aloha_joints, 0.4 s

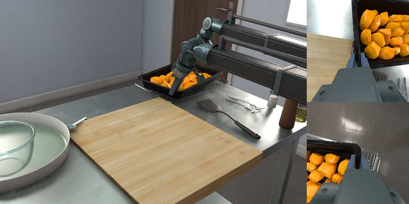R joints 54 236 236 14 -67 -23, 657 -928 62, 41 -19 -89, -55 -83 -8, 18. L joints -47 232 237 6 -62 14, 710 -560 65, 25 -40 -88, -54 -81 21, 17. Torso joints 689. Camera 686 668 599, 8 -90 -43, -99 -10 3
[-0.812, 0.232, 0.237, 0.107, -1.090, 0.247, 0.21, 0.951, 0.236, 0.236, 0.248, -1.166, -0.394, 0.22, 0.689]

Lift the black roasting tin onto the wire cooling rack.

[-0.812, 0.233, 0.236, 0.103, -1.097, 0.238, 0.58, 0.950, 0.235, 0.235, 0.244, -1.157, -0.396, 0.57, 0.688]
